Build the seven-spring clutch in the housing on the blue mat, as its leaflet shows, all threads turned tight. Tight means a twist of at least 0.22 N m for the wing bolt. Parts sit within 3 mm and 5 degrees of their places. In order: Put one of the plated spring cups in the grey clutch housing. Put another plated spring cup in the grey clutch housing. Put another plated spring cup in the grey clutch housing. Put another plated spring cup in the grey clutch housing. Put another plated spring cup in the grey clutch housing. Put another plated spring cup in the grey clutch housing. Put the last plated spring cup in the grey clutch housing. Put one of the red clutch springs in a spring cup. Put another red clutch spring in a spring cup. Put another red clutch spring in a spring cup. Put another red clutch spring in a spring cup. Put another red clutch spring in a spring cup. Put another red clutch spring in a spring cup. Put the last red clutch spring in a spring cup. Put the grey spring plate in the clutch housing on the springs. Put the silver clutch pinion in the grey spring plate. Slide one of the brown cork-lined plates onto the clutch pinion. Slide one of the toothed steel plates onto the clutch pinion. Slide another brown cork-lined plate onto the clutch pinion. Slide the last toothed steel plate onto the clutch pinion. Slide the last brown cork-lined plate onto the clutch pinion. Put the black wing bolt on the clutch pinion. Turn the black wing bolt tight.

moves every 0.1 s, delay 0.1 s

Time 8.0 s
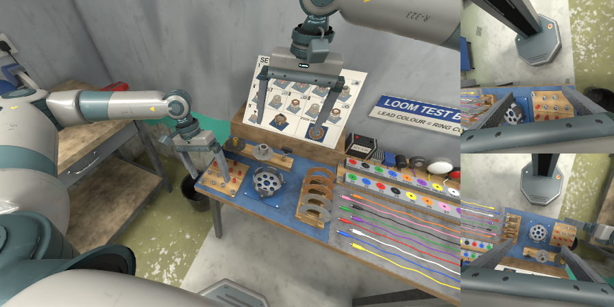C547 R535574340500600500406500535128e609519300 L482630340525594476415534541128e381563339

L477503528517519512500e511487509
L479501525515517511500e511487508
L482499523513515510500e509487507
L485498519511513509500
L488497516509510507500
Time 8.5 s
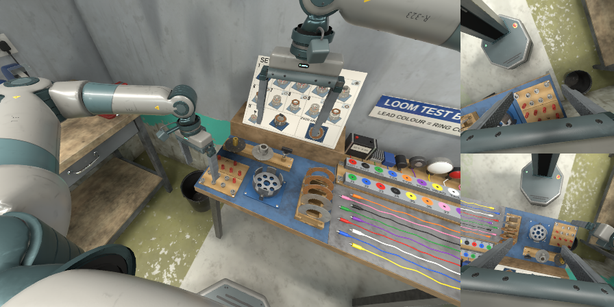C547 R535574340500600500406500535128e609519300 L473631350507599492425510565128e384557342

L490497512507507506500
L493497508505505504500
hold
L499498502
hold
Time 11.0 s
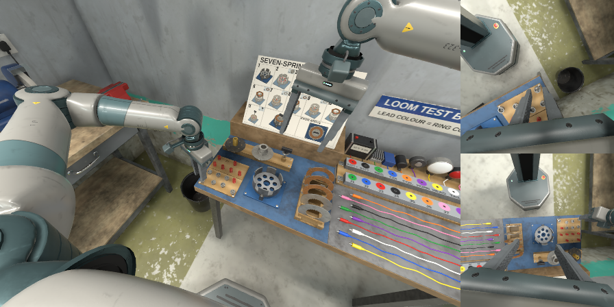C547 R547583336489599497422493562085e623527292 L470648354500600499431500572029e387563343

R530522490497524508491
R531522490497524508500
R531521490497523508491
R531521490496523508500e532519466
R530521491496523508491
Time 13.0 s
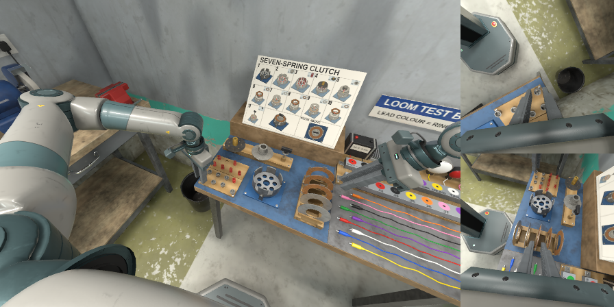C547 R587622328455587519536498593018e660557241 L470652354500600500431500572029e387565344

R490528505
R491517504
hold
hold
hold
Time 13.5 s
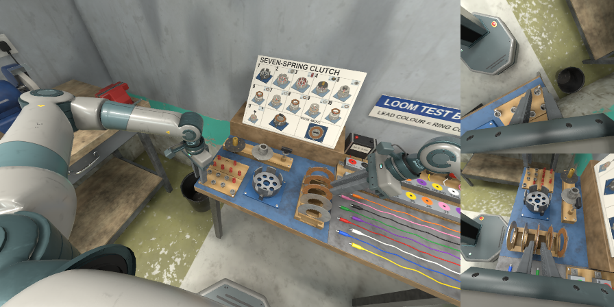C547 R585631330455587521543500590018e659561243 L470652354500600500431500572029e388565344

hold
hold
hold
R500498498
L498500500
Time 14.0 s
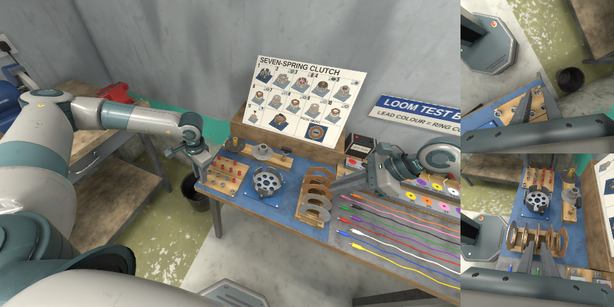C547 R585631330455587521543500590018e659561243 L470652354500600500431500572029e388565344

hold
hold
hold
L500499499
hold
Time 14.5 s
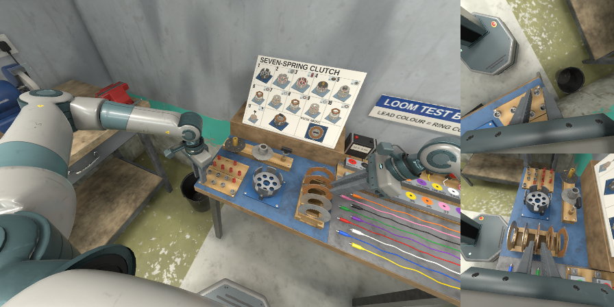C547 R585631329455587521543500590018e659561243 L469652355500600500431500572029e387565344

hold
L500502499
L501506499
L501510499
L501511499
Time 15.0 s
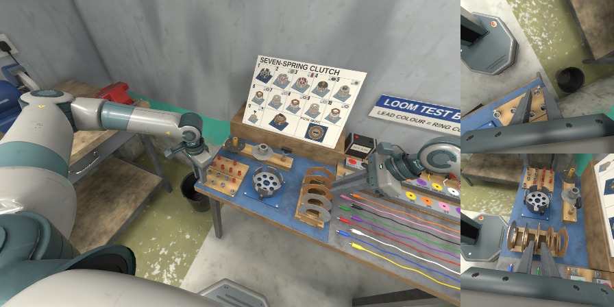C547 R585631329455587521543500590018e659561243 L470653354500600500431500572029e387565344

hold
hold
L500501499
L500500499500500500481
hold
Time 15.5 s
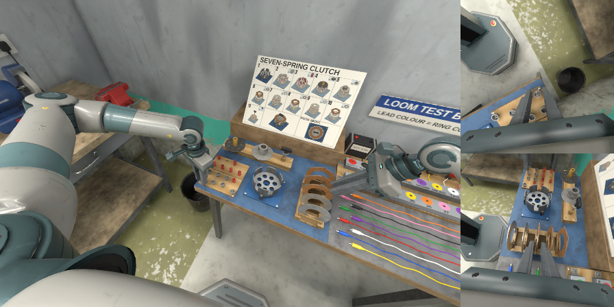C547 R585631329455587521543500590018e659561243 L470656354500600500431500572029e388567344

hold
hold
L500498499
L500492499
L500483499
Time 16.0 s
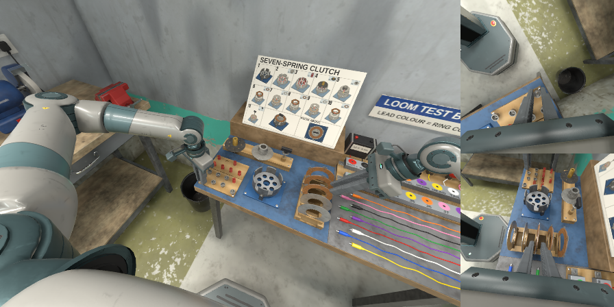C547 R585631329455587521543500590018e659561243 L470656354500600500431500572019e388567344

L502469499
L506458499
L515453499
L525455498e522478515
L539464498
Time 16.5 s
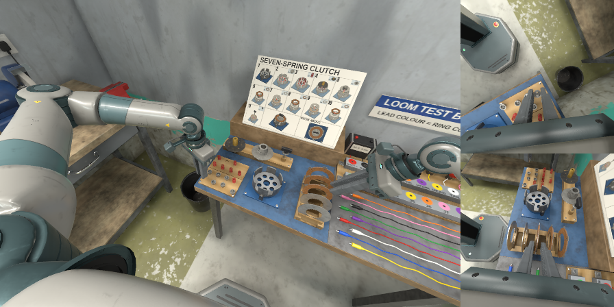C547 R585631329455587521543500590018e659561243 L472643354500600500431500572019e388562345

L551473498
L562484498
L569491497
L574496497
L576498496
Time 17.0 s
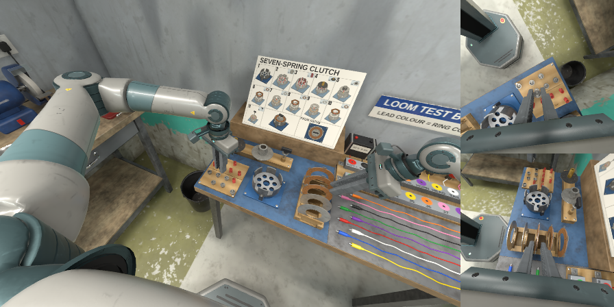C547 R585631329455587521543500590018e659562243 L493635354499600500431500572019e406558354

L577499496e579504517
L578499496e577501513
L577501497
L575504497
L566511497
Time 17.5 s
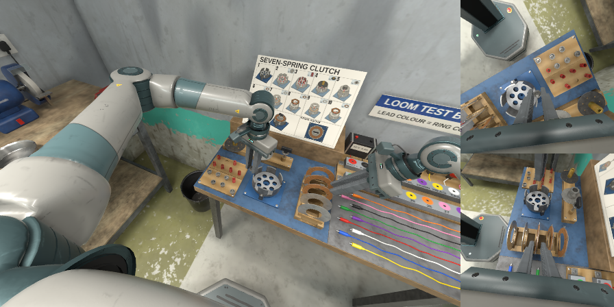C547 R585631329455587521543500590018e659561242 L522635353499600499431500572019e435559360

L554518497
L535525498
L518529499
L506525500
L500518500
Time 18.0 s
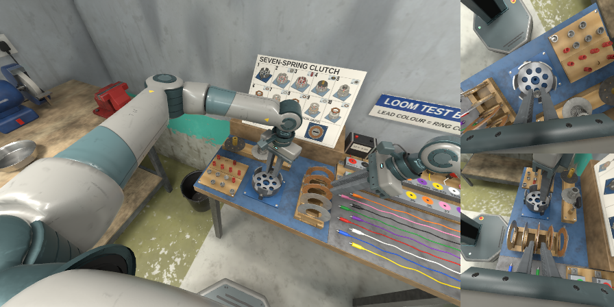C547 R584630329455587521543500590018e658561242 L539642352499600500431500572019e455563360

hold
L499504499
hold
hold
hold
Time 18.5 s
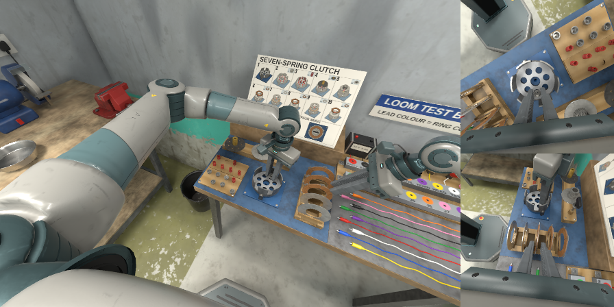C547 R584630329455587522543500590018e659561242 L540646352500600500431500572019e455566359

hold
hold
hold
L498499499
hold
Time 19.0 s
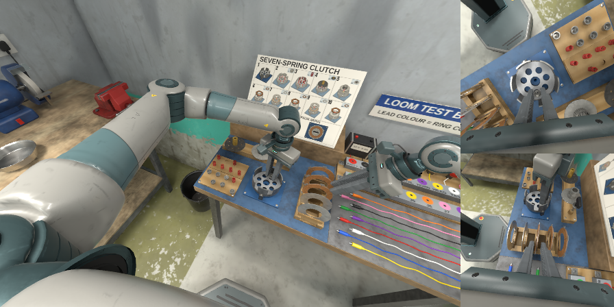C547 R584630329455587522543500590018e659561242 L539646352500600500431500572019e455566359

hold
hold
hold
hold
hold
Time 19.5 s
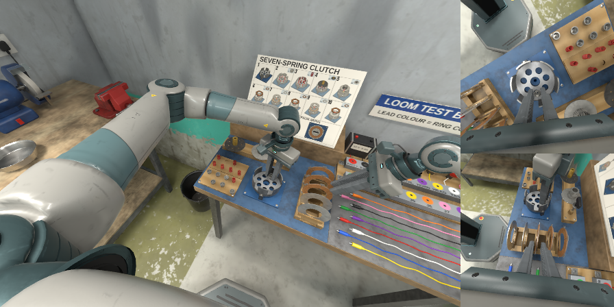C547 R584630329455587522543500590018e659561242 L539646352500600500431500572019e455566359

hold
hold
L500499499
L501500499
L501501499
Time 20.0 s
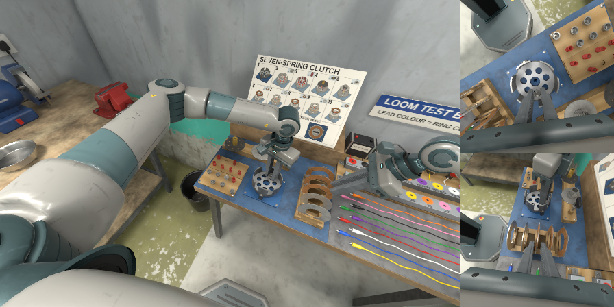C547 R584630329455587522543500590018e659561242 L539646352500600500431500572019e455566359

L500503499
L499503499
L499503499
L499502499
hold
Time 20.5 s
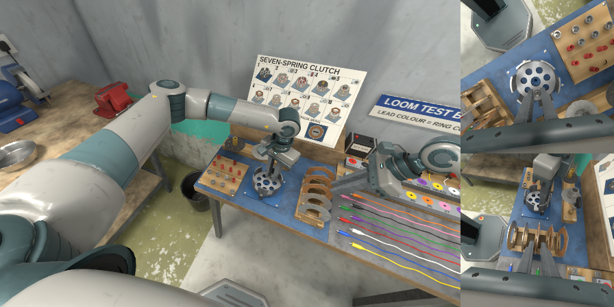C547 R584630329455587522543500590018e659561242 L540647352500600500431500572019e456567359

hold
hold
L499500500
L499501500
hold
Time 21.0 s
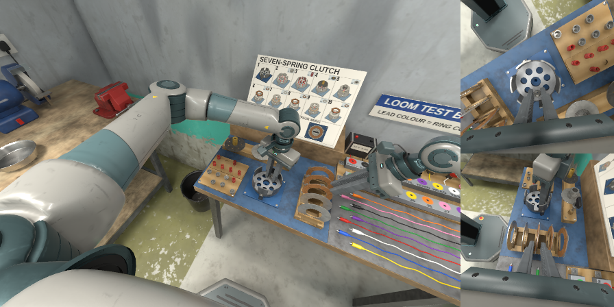C547 R584630329455587522543500590018e659561242 L540648352500600500431500572019e456567359

L499501499500500500510
L499500499500500500506
L498498499
L498492499
L498485499
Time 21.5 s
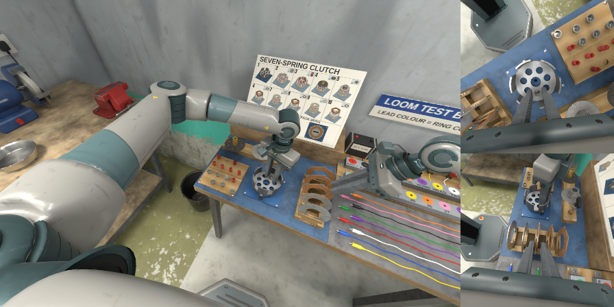C547 R584630329455587522543500590018e659561242 L540648352500600500431500572025e456567359

L498476499500499499500
L496470499500498500503
L488471497500495500500
L477475494500492500500
L461481490500489500500
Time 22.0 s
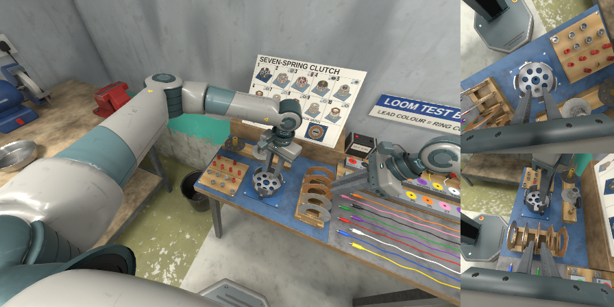C547 R584630329455587522543500590018e659561242 L538639352500600500429500570028e454563360

L448487487500486500500
R498499499500500500500 L438493484500484500500
L436497483500482500500
L439502483500483500500
L444507484499484500500
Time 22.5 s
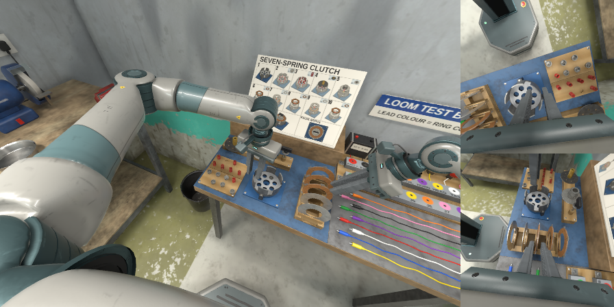C547 R584630329455587521543500590018e659561242 L519636347500600501417500555028e437560360

L453514486499486501500
L462521489499488501500
L473528492500489501500e477513494
L481532495500491500500e485516494
L489531497500493500500e492518495
